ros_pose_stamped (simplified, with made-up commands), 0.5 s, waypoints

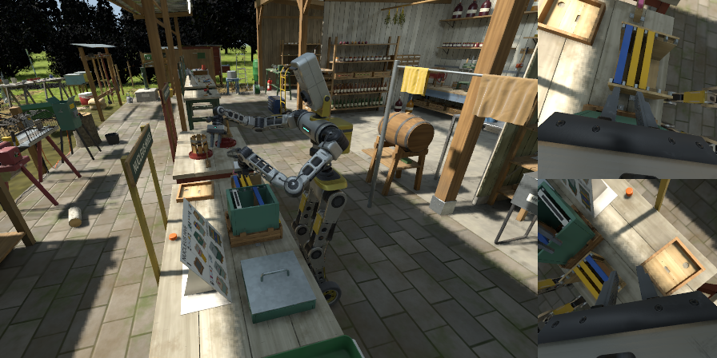R 588 -255 359, 24 43 -87, 86 -51 -1, 32. L 465 -22 252, 0 -57 -82, -100 0 0, 27. Base. Camera 657 1280 901, -22 -86 -46, -97 26 -1
right_pose: {position: {x: 0.5877, y: -0.2549, z: 0.3585}, orientation: {x: -0.840, y: -0.480, z: -0.215, w: 0.131}}
right_gripper: {position: 0.0319}
left_pose: {position: {x: 0.4647, y: -0.0218, z: 0.2516}, orientation: {x: 0.674, y: -0.676, z: 0.210, w: 0.212}}
left_gripper: {position: 0.0266}
base: {forward: 0.0000, left: 0.0000, turn_left: 0.000}

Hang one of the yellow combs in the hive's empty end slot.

right_pose: {position: {x: 0.5877, y: -0.2550, z: 0.3585}, orientation: {x: -0.840, y: -0.480, z: -0.216, w: 0.131}}
left_pose: {position: {x: 0.4135, y: -0.1496, z: 0.1728}, orientation: {x: 0.674, y: -0.677, z: 0.208, w: 0.210}}
base: {forward: -0.0001, left: 0.0000, turn_left: 0.000}
